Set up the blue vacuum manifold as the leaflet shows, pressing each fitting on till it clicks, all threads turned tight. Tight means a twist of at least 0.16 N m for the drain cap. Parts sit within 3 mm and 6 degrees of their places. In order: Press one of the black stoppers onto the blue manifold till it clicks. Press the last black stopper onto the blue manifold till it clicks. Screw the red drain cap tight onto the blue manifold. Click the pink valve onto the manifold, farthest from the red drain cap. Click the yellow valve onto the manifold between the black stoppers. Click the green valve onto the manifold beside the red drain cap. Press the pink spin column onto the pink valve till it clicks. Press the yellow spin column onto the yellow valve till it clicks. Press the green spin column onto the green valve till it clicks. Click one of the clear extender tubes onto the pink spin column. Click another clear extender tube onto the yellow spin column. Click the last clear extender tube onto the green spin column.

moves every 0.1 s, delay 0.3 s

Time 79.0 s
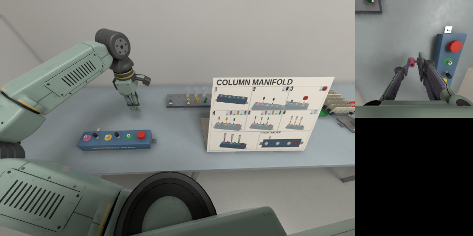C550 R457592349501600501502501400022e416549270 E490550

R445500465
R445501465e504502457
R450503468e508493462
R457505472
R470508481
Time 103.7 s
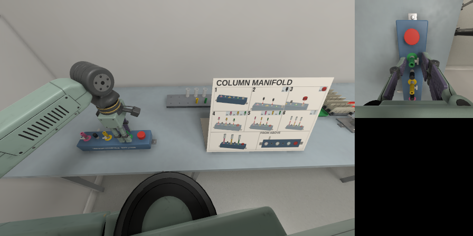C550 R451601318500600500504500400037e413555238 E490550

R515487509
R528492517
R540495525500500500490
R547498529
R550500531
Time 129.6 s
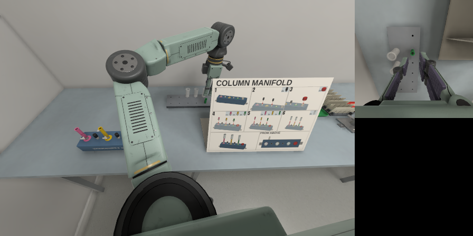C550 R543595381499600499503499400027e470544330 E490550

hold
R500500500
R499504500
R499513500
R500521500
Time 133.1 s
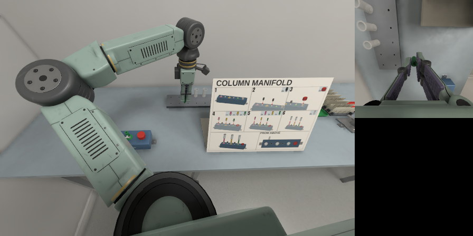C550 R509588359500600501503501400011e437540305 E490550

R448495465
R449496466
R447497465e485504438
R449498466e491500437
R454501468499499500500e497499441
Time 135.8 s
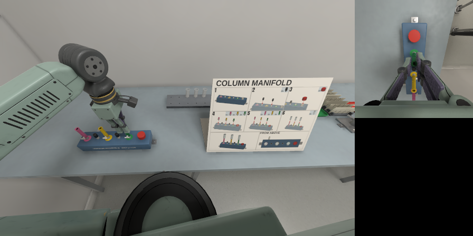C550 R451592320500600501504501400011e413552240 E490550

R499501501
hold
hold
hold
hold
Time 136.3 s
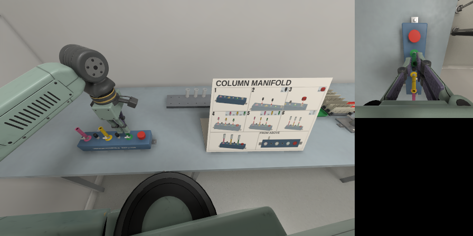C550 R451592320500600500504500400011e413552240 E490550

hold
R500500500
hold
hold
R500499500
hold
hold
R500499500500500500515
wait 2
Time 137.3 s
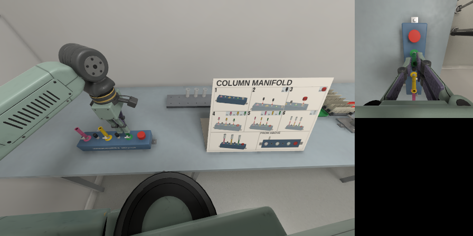C550 R451592320500600500504500400011e414552240 E490550

hold
hold
hold
R500494500
R500484500
R503481504
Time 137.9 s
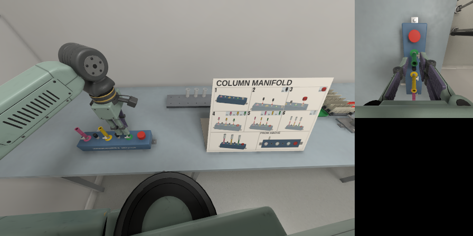C550 R451591320500600500504500400027e414552240 E490550

R508483510
R517489520
R528494531
R536499540500501501512
R539502545
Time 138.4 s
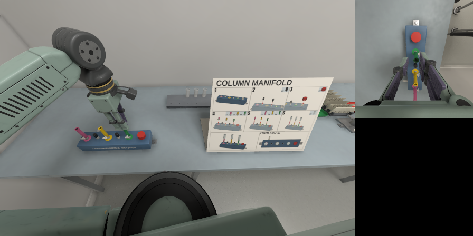C550 R453584322500600500504500400027e415547243 E490550

R540504546500500500500
R541505547e518496561
R541506547e518507561
R541508546e523507557
R542509547
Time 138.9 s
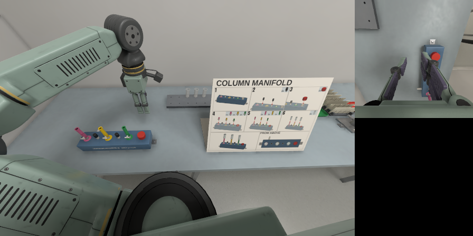C550 R472584343499600499503499400038e420539271 E490550

R541508547501501500500
R541508547
R539509546
R539510545
R537511543
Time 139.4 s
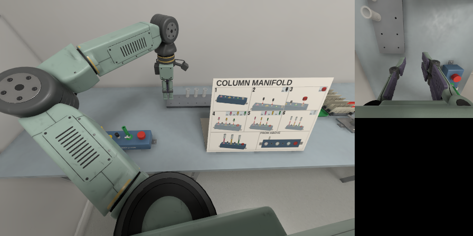C550 R495587369500600499502499400039e435540303 E490550

R532513537
R523514527
R513511515
R504505506
hold
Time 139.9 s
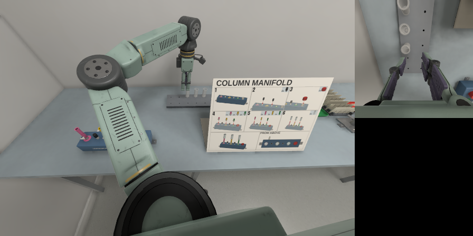C550 R513592390500600499502499400039e457544324 E490550

hold
hold
R500511501
R500520501501501500500
R499521500
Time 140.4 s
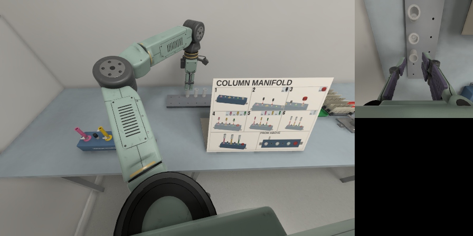C550 R518595395500600499502499400039e461546327 E490550

R499515500
R500509500
hold
hold
R500500500500500500473
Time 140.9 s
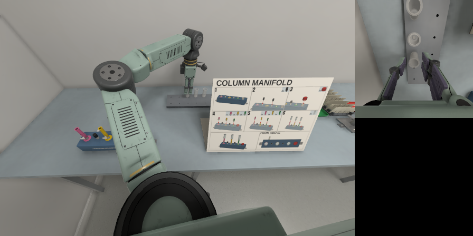C550 R518603396500600500501500400039e459550327 E490550

R500500500
hold
hold
hold
hold
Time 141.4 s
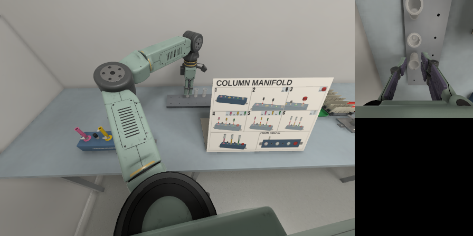C550 R518604396500600500501500400031e459550327 E490550

hold
hold
hold
hold
R500490500
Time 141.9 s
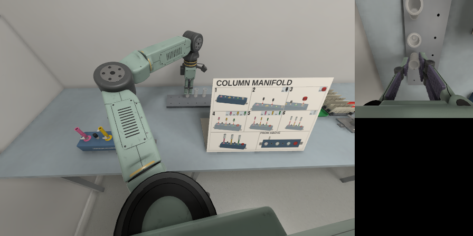C550 R518604396500600500501500400023e459550327 E490550

R499478499
R494467495
R485461490
R472465481
R460474473
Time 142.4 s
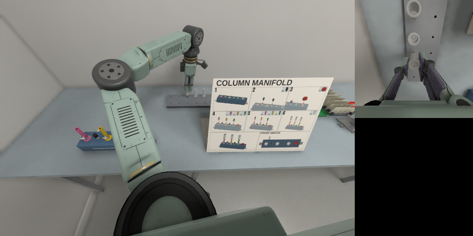C550 R518600395500600500501500400023e460548327 E490550

R454482468
R451488466
R451491466498499500500
R451492466
R450491464
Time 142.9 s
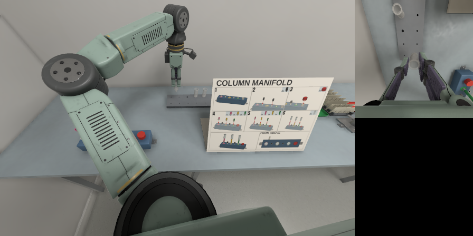C550 R499583382500600502501502400023e446540314 E490550

R451491465
R451491466
R450491465
R450492465
R451492466
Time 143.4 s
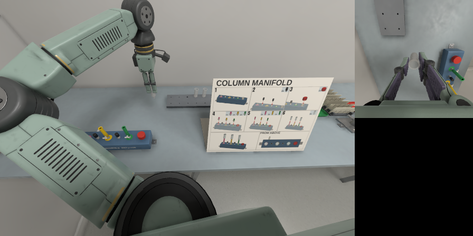C550 R472577363500600501502501400023e428539291 E490550

R450492466
R449492465
R450493466500499500500e497494453
R450494465e501491452
R451495465e500500461
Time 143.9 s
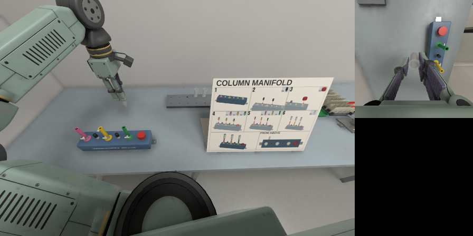C550 R447573346500600500502500400023e417542266 E490550

R450498466e499506465
R456501470e505496468
R462504473e506496472
R473508481e502503481
R485511490
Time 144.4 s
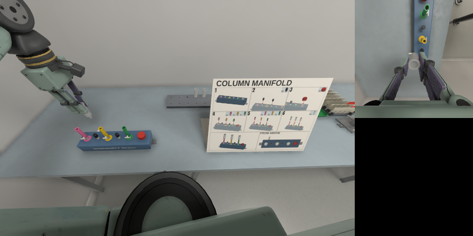C550 R418570326500600501503501400023e416543243 E490550

R494509496
hold
hold
hold
R500501501
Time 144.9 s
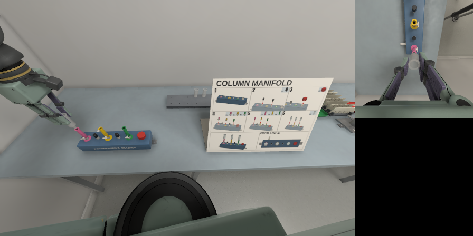C550 R407574318500600500503500400023e417544233 E490550

R500502501
R500503500
R500505500
R500506500
R500505500
R500505500
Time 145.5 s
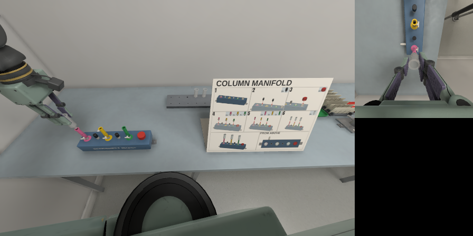C550 R407575318500600500503500400023e417544233 E490550

R500506500
R500506500
R500505500
R500507500
R500509500499500499500
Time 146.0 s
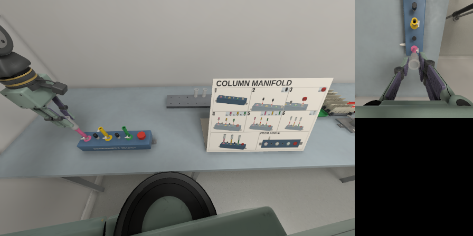C550 R407578318500600500503500400023e417546233 E490550

R500512500
R500513501
R500516500
R499518500
R499501501
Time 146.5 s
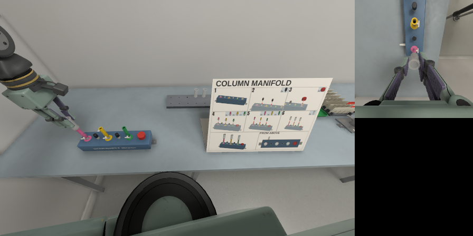C550 R407579319500600501503501400023e416547233 E490550

hold
R500501501500500500500
hold
hold
hold
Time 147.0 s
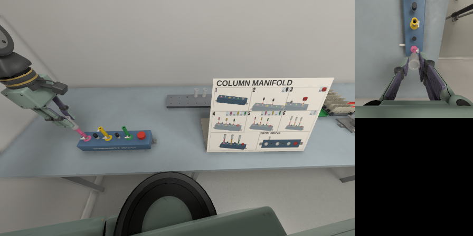C550 R407579318501600499503499400023e417546233 E490550

R500499500
hold
R500498500
hold
hold
R500500500
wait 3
R500500500500500500516
hold
hold
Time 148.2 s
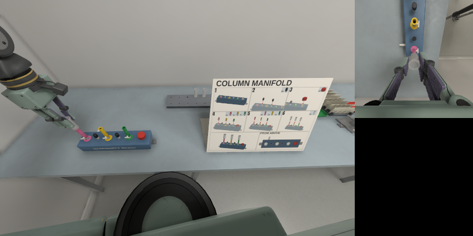C550 R407579318500600500503500400023e416547233 E490550

hold
hold
hold
R500496500
R500485500
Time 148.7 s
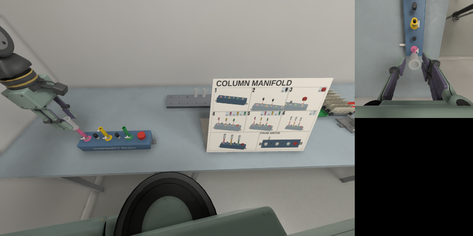C550 R407579318500600500503500400039e416547233 E490550

R502478501
R506480504
R514485509
R527491517
R539496525e499495524
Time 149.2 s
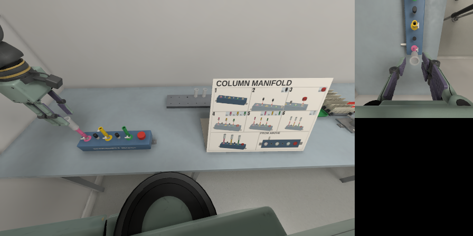C550 R408572319500600500503500400039e417544234 E490550

R546500529e499495529
R549504531e498499534
R550507532e499500537
R550509531
R550509531
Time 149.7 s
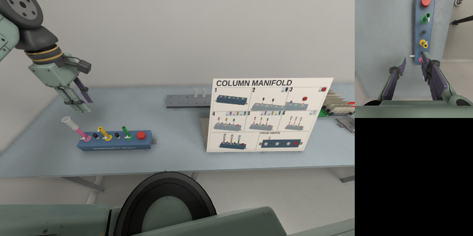C550 R424569329500600500503500400039e418540244 E490550

R550510532
R549511531
R550511532500501500500
R550511532
R550512532e514510549
